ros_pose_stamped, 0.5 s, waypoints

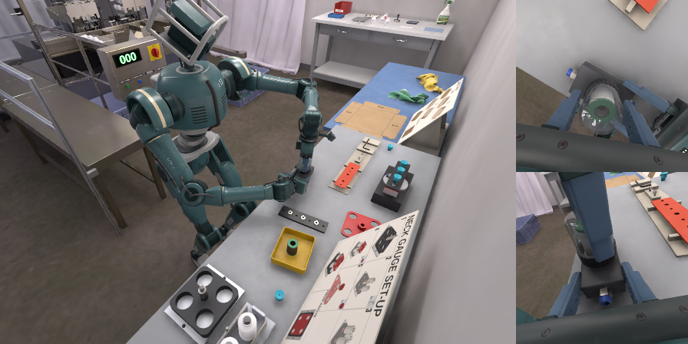R 476 138 24, -16 90 -40, 98 18 0, 56. L 471 173 70, 0 1 -100, 45 -89 -1, 60. Base. Camera 869 -592 754, -49 57 -65, 76 65 0
right_pose: {position: {x: 0.4765, y: 0.1379, z: 0.0240}, orientation: {x: -0.536, y: -0.644, z: -0.350, w: 0.419}}
right_gripper: {position: 0.0559}
left_pose: {position: {x: 0.4706, y: 0.1730, z: 0.0702}, orientation: {x: -0.973, y: -0.231, z: 0.000, w: 0.005}}
left_gripper: {position: 0.0597}
base: {forward: 0.0000, left: 0.0000, turn_left: 0.000}

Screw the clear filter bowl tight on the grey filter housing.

right_pose: {position: {x: 0.4763, y: 0.1380, z: 0.0241}, orientation: {x: -0.536, y: -0.644, z: -0.348, w: 0.419}}
right_gripper: {position: 0.0405}
left_pose: {position: {x: 0.4701, y: 0.1728, z: 0.0701}, orientation: {x: -0.910, y: -0.415, z: 0.002, w: 0.004}}
base: {forward: 0.0000, left: -0.0001, turn_left: 0.000}
